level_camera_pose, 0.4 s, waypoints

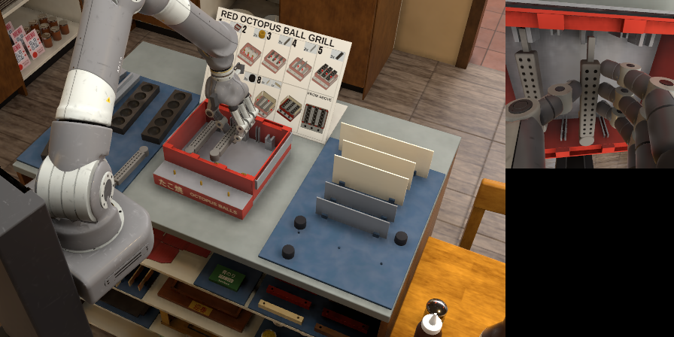R -65 1197 1315, 11 99 -6, 87 -13 -47, 19, tips 0 -22 175, 30 20 178, 0 20 178, -30 20 178. Base. Camera 2146, -1 72 70, 100 1 0
R484799579511599494587487453019t500500500i500500500m500500500r500500500 B500500500

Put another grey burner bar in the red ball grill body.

R484801579511599494587487453004t500515494i500492497m500490497r500492497
